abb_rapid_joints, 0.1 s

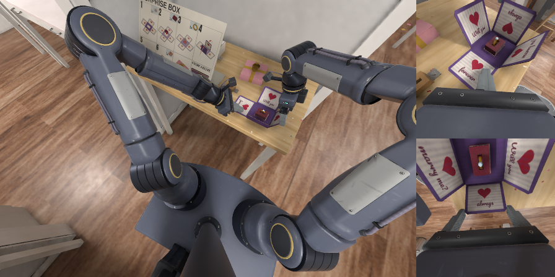R joints -19 40 10 87 -39 80 142, 472 -107 81, -4 -31 -95, 99 -13 0, 97. L joints 32 36 35 122 43 11 67, 458 71 17, 35 -68 -64, -89 -46 0, 0. Torso joints 401. Base. Camera 27 26 592, 38 18 -91, 42 -91 0
T_ROB_R: MoveAbsJ [-19.3,39.5,9.7,87.2,-38.7,79.8,142.1], vmax, fine, tool0;
T_ROB_R: g_MoveTo 96.6;
T_ROB_L: MoveAbsJ [32.1,35.8,35.4,121.6,42.6,10.8,66.9], vmax, fine, tool0;
T_ROB_L: g_MoveTo 0.0;
Set_torso [400.8];
Set_base [0.0,0.0,0.0];

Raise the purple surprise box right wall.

T_ROB_R: MoveAbsJ [-16.8,37.5,11.9,87.7,-34.6,75.5,140.0], vmax, fine, tool0;
T_ROB_R: g_MoveTo 94.5;
T_ROB_L: MoveAbsJ [31.8,35.9,35.1,121.5,42.5,10.8,67.0], vmax, fine, tool0;
T_ROB_L: g_MoveTo 0.3;
